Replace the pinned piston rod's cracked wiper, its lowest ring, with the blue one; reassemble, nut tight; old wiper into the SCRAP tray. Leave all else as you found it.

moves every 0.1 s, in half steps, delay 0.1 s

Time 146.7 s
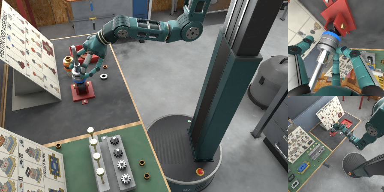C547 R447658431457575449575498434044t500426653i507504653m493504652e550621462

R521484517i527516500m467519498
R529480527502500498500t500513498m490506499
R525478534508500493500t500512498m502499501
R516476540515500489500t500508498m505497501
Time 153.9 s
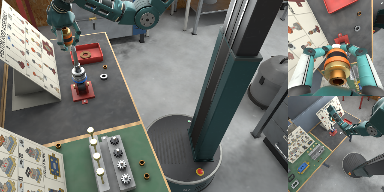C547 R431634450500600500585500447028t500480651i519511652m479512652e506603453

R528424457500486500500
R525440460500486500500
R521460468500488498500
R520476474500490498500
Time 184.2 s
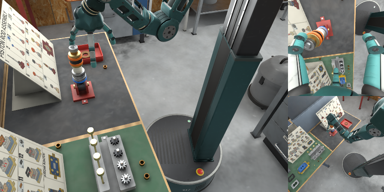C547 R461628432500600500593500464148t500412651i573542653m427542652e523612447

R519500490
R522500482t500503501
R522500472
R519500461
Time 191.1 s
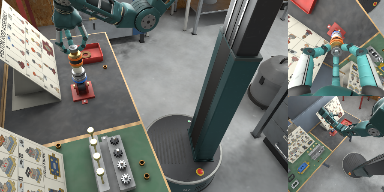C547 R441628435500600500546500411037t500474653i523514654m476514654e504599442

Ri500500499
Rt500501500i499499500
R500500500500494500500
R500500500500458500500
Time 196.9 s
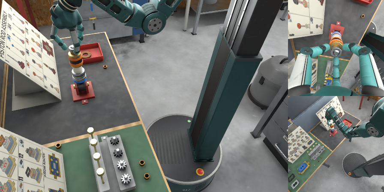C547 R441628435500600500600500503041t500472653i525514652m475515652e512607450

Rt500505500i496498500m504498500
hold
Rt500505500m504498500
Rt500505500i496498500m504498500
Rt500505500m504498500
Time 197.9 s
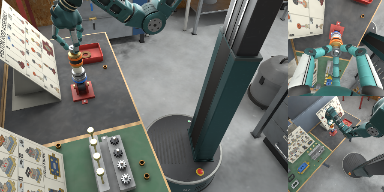C547 R441628435500600500600500503027t500480652i518510652m479512652e512607450

R500498500500522500500m530482480
R502498500500562500500t500524487
R502498500500590500500
R500498500500600500500t500526485i471484479m532482478
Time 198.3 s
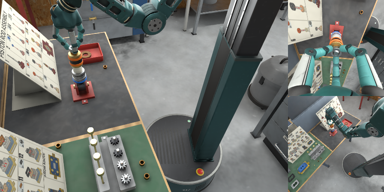C547 R441628435500600500599500483024t500481652i517510652m481511652e511606449

R500498498500602500500t500529483i468482475m535480474
R500498498500602500500t500531480i465480471m538478470
R498498500500580500500t500533479i463479469m539477468
R498498500502540500500
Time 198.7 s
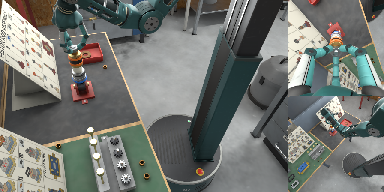C547 R441629435500600500555500417024t500481652i517510651m481511652e505600442

Rt500532479
hold
hold
Rt500517491i479488487m522487487
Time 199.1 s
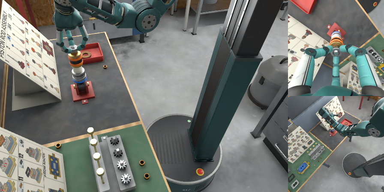C547 R441629435500600500547501412024t500481652i517510651m481511652e505600442

Rt500499500i499500500m501500500
Ri501500500m499500500
R498498500t500499500i501500500m499501500
Rt500499500i501500500m499501500
Rt500498499i501500499m498501499
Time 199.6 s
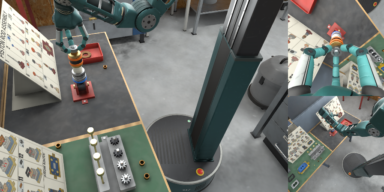C547 R441628435499600500547501412030t500479652i520512652m479512652e504600442

Rt500493500i504502500m496503500
Ri505503499
Ri504502500m498501500
hold
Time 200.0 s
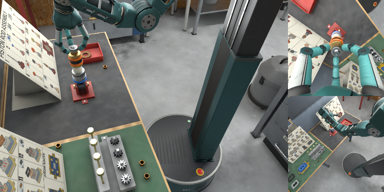C547 R441628435500600500547501412040t500472652i524514652m475514652e504599442

R500500500498478500500
R500500500498440498500
R502500500500410500500
R502500500500400500500
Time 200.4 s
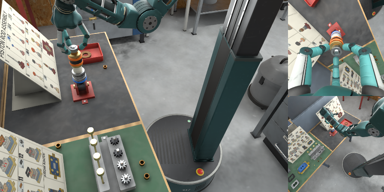C547 R441628435501600500570499428041t500472652i525515652m475514652e506601443

R502500502500398500500
R500500502500398502500
R498500502500420502500
R500500500500460502500
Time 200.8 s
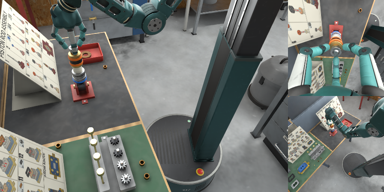C547 R441628435500600500600500493041t500472652i525515652m475514652e511606449

R500500500
hold
hold
hold
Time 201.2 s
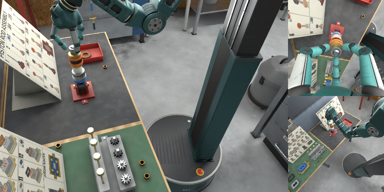C547 R441628435499600500600501503041t500472652i525515652m475514652e512607450

Rt500502500i499499500m501499500
Rt500504500i497498500m503498500
Rt500504500
Rt500504500i497498500m503498500
Rt500504500i497498500m503498500
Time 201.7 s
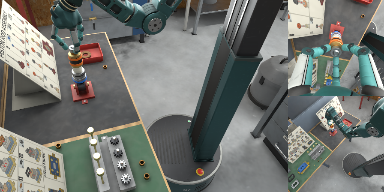C547 R441628435499600500600501503034t500476652i523513652m478513652e512607450

Rt500504500i497498500m503498500
Rt500504500i497498500m499500500
Rt500499500i497498500
Ri499499500
Rt500513494i485492492m516491492
Rt500524488i474485483m529484483
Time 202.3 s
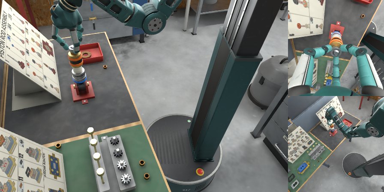C547 R441628435499600500600500503030t500478653i519511652m478513652e512607450

Rt500522489i476486484m526485485
R500498500500506500500t500524487i473484481m529483482
R500498500500542498500i472484481m529483481
R500498500500580498500t500525486i471484480
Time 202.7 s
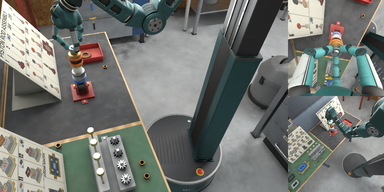C547 R441628435500600500600500501025t500481652i517510651m481511651e512607450

R500498500500598500500t500528484i468482477m533481477
R500498498500602500500t500530481i465480472m536479472
R500498498500604500500t500532480i464479470m538478470
R498498500502596500500
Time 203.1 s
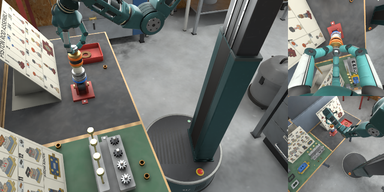C547 R441628435500600499581499441024t500481652i517510651m481511651e509604445

R498498500502562500500
hold
hold
hold
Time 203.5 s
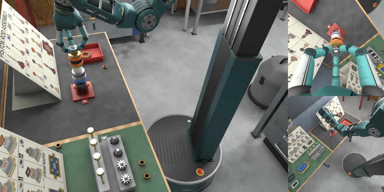C547 R441629435500600500548500412024t500481651i517510651m481511651e505600442

R498498500500504500500t500517492i479488488m522488488
Rt500499500i499500500m501500500
Ri501500500m499500500
Rt500499500m499501500
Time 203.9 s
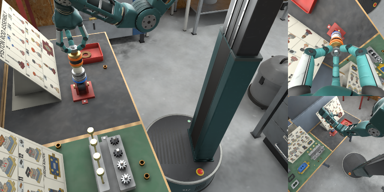C547 R441628435500600500547500412027t500480652i519511652m480512652e504600442

Rt500499499i500500499m499501499
Rt500498499i501500499m498501499
Rt500490500i507504500m492505500
Rt500488501i510506500m491505501
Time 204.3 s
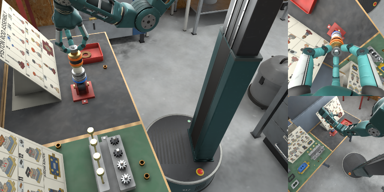C547 R441628435500600500546500411031t500478651i521512652m478513651e504599442

Ri508505501m494503501
Ri504502501
hold
hold
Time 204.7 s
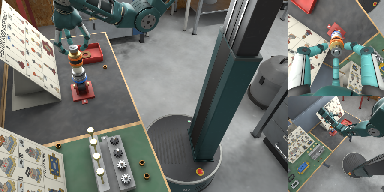C547 R441628435500600500546500411052t500466652i530517653m471517652e504599442

R500494500500496500500t500494500i505503500m495503500
R500484500500490500500t500488500i510506500m490506500
R500472500500480500500t500484500i514508500m486508500
R500462500500472500500t500483500i515509500m485509500
R500462500500468500500t500484500i514508500m485509500
